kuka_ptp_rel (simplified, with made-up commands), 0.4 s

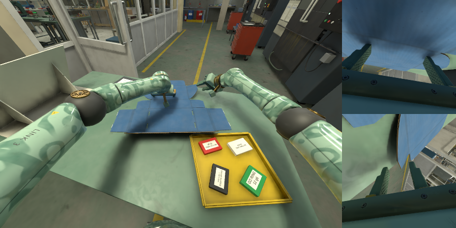R joints 83 24 -66 44 103 -48 32, 788 -187 54, 63 47 -61, 0 79 61, 42. L joints 93 2 -97 46 74 -65 77, 749 44 18, 62 1 -78, -1 100 0, 110. Torso joints 254. Base. Head 0 46. Camera 180 0 440, 70 0 -72, 0 -100 0

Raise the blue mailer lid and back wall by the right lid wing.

R: PTP_REL {A1 0.19, A2 -8.67, A3 2.05, A4 -11.97, A5 0.57, A6 1.75, A7 -6.92}
L: PTP_REL {A1 0.07, A2 0.09, A3 0.02, A4 0.18, A5 0.01, A6 -0.10, A7 0.09}
L: GRIP(109.7)
